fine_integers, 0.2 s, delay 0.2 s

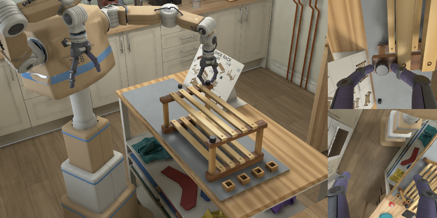R 284 -199 526, 0 0 -100, 0 100 0, 126, tips 0 -74 146, 0 74 147. L 480 459 241, 0 0 -100, -52 -85 0, 34, tips 0 25 146, 0 -25 146. Base. Camera 1249 -1102 1161, -48 70 -53, 84 53 -5
28388,-19930,52646,-18,-31402,-4,12610,0,-7441,14611,0,7366,14673,47951,45868,24109,30202,-8550,6,3361,0,2529,14631,0,-2492,14650,0,0,0

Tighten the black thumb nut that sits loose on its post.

28374,-19917,52652,-18,-31411,0,12610,0,-7436,14613,0,7360,14675,47956,45865,24123,30193,-8567,18,826,0,1237,14352,0,-1041,14269,15,-12,-1
